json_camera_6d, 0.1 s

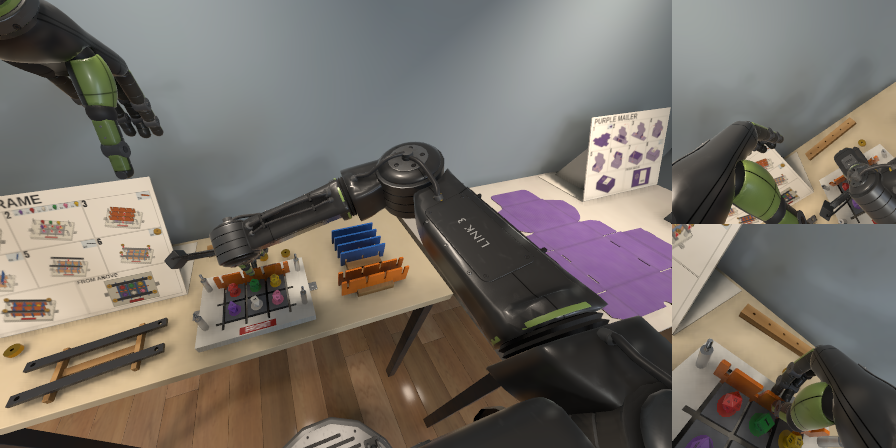R -214 111 589, -1 74 68, -31 -65 70, 1, tips 15 38 124, 23 55 125, 6 55 125, -10 43 56, -22 42 51. L -245 -98 292, 0 74 68, 29 65 -70, 96, tips 15 12 123, 21 -106 124, 4 -106 125, -13 -107 122, -28 -104 102. Base. Camera 550, 0 -74 -68
{"right": {"position": [-0.214, 0.111, 0.589], "rotation": [-0.951, 0.201, -0.235, -0.309, -0.645, 0.699], "gripper": 0.001, "thumb": [0.015, 0.038, 0.124], "index": [0.023, 0.055, 0.125], "middle": [0.006, 0.055, 0.125], "ring": [-0.010, 0.043, 0.056], "little": [-0.022, 0.042, 0.051]}, "left": {"position": [-0.245, -0.098, 0.292], "rotation": [0.956, -0.198, 0.216, 0.293, 0.646, -0.705], "gripper": 0.096, "thumb": [0.015, 0.012, 0.123], "index": [0.021, -0.106, 0.124], "middle": [0.004, -0.106, 0.125], "ring": [-0.013, -0.107, 0.122], "little": [-0.028, -0.104, 0.102]}, "base": [0.000, 0.000, 0.000]}

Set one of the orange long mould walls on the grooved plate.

{"right": {"position": [-0.214, 0.112, 0.589], "rotation": [-0.951, 0.202, -0.235, -0.309, -0.645, 0.699], "gripper": 0.006, "thumb": [0.015, 0.035, 0.124], "index": [0.023, 0.059, 0.125], "middle": [0.006, 0.058, 0.125], "ring": [-0.010, 0.042, 0.056], "little": [-0.021, 0.041, 0.051]}, "left": {"position": [-0.245, -0.098, 0.292], "rotation": [0.956, -0.197, 0.218, 0.293, 0.646, -0.705], "gripper": 0.096, "thumb": [0.015, 0.012, 0.123], "index": [0.021, -0.106, 0.124], "middle": [0.004, -0.106, 0.125], "ring": [-0.013, -0.107, 0.122], "little": [-0.028, -0.104, 0.102]}, "base": [0.000, 0.000, 0.000]}
